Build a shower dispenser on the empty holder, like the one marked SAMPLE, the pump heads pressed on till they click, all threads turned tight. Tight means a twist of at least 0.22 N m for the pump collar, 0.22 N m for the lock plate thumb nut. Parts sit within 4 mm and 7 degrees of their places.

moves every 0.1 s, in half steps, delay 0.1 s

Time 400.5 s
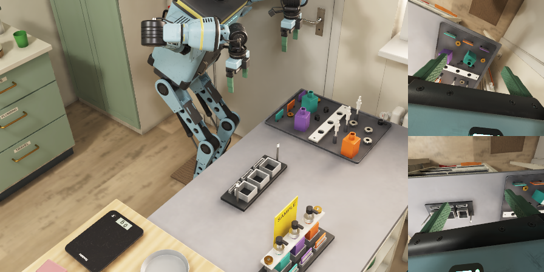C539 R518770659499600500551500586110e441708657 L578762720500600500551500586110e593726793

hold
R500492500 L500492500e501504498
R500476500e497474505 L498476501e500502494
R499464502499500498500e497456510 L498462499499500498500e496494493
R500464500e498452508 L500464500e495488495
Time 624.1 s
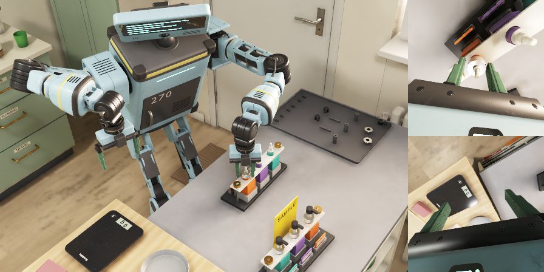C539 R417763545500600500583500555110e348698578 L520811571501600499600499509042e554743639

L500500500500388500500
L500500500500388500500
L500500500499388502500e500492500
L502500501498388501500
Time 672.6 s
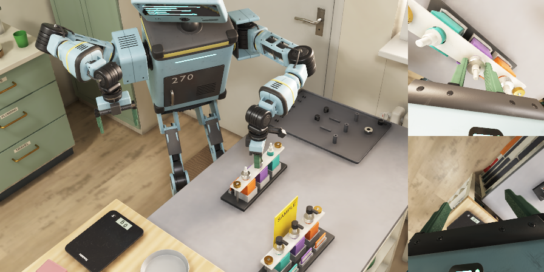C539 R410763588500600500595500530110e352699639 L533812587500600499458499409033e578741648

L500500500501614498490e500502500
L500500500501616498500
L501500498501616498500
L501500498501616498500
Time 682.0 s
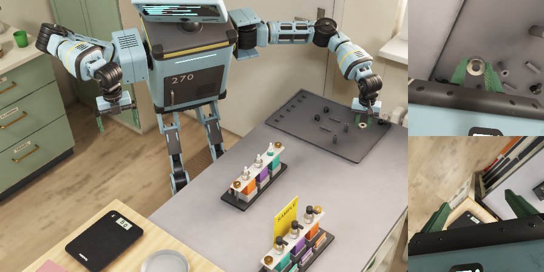C539 R410763588500600500595500530110e352699639 L647828654501600500404501530033e614749718

L407464452499440502500
L405466452499440502500e501486482
L405466452499440502500
L405466452500440500500
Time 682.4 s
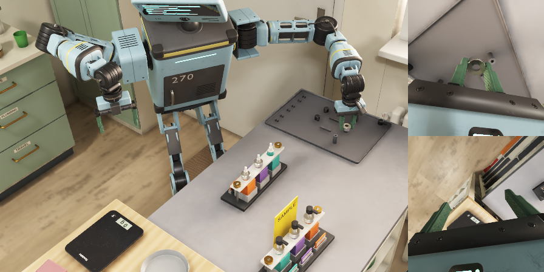C539 R410762588500600500595500530110e352698639 L624819642500600500402500480033e614745716

L407470454500438500500
L407466452499438502500
L405466452499440502500e497484449
L405468452500440500500e494480445
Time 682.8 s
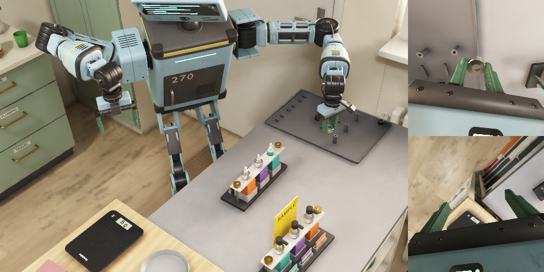C539 R410763588500600500595500530110e352699639 L603812632500600500421500439033e613743707

L407466452500438500500e491484440
L407466452499438502500e486482434
L407468454499440502500
L406464450500440500500
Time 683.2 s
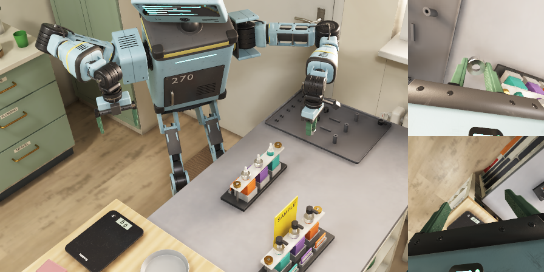C539 R410762588500600500595500530110e352699639 L585805623501600500451500413033e611741697

L405470454500440500500
L405468452499440502500e467480423
L407468452499440502500e460474423
L410474455500442500500e456476426
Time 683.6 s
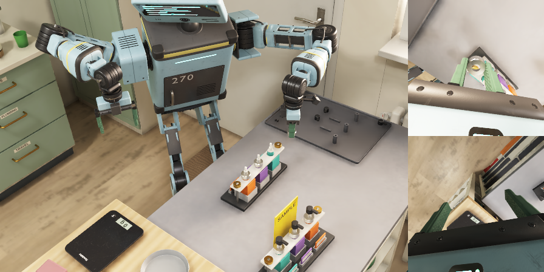C539 R410763589500600500595500530110e352699639 L562798611501600500500500400033e603735676

L418480457498446499500
L436496468499458502500
L456504478499472502500
L476508488499484502500
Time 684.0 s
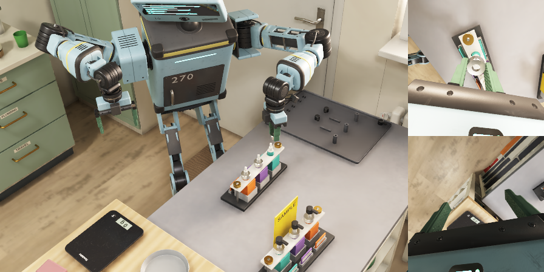C539 R409763588500600500595500530110e352698639 L549795605501600500530500405033e596733666

L487512494500492500500
L494512498500496500500
L500508500
L502504501
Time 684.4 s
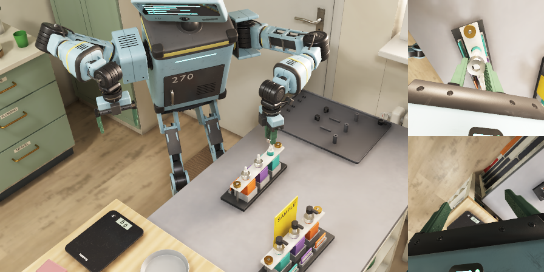C539 R410763588500600500595500530110e352698639 L546798603500600500536500407033e594734663

hold
hold
L500510500
L500524500
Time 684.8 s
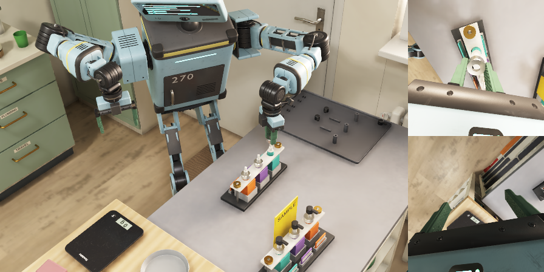C539 R410763588500600500595500530110e352698639 L546798603500600500536500407033e594734663

L500540500
L500546500498500501500
L500540500
L500528500
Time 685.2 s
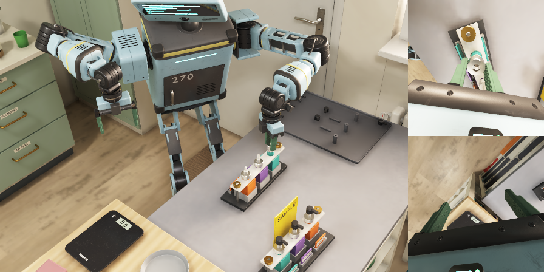C539 R410763588500600500595500530110e352698639 L546807603500600499535499406033e594739663

L500520500
L499514498
L500510500
hold
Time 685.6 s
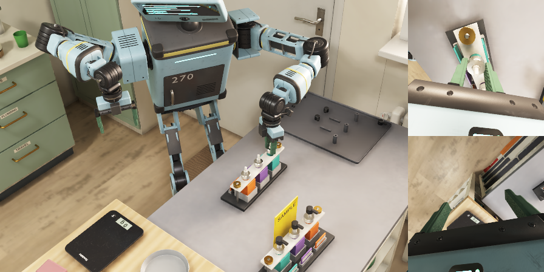C539 R410763588500600500595500530110e352698639 L546810603500600499535499407033e594740662

hold
L498502499500526500500
L498504499500556500500e499498498
L498504499500584500500
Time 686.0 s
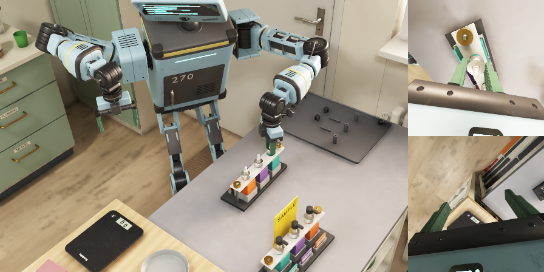C539 R410763589500600500595500530110e352699639 L546810603500600499516499401033e594740662

L500504500500604500500
L500504500498612499500
L500504500498614499500e500500500
L500504500498614499500
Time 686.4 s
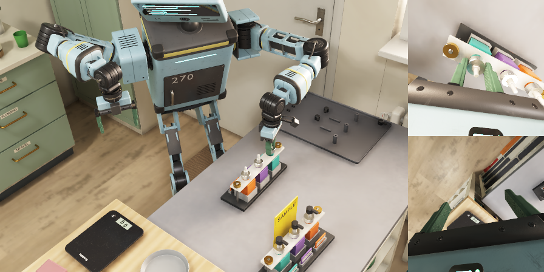C539 R410763589500600500595500530110e352699639 L546811603500600500449499414033e594741662

L499504498498614499500
L499504498498616499500
L499504498498616499500e500500500
L499504498498614499500
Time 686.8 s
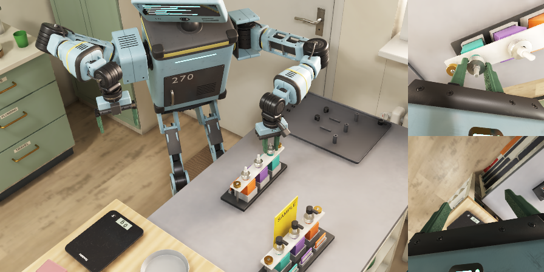C539 R410763589500600500595500530110e352699639 L546811603500600500402500482033e594742662

L499504498498614499500
L499504498498614499500
L499504498500616500500e499500498
L499504498500616500500
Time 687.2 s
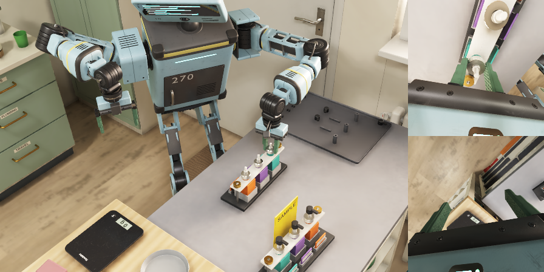C539 R410763589500600500595500530110e352699639 L546811603500600500429500570033e594742662

L497504497498616499500
L496504499498614499500e500500500
L496504499498614499500
L496504499498614499500
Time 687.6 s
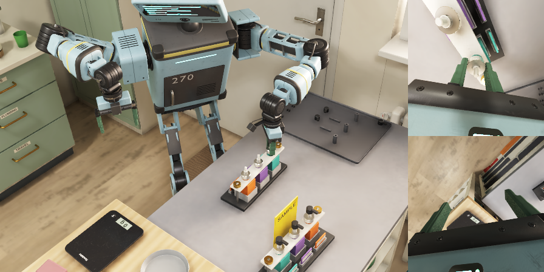C539 R410763588500600500595500530110e352699639 L547811603500600500506500600033e594742662

L496504499498616499500
L496504499498616499500e500500500
L496504499498616499500
L496504499500614500500
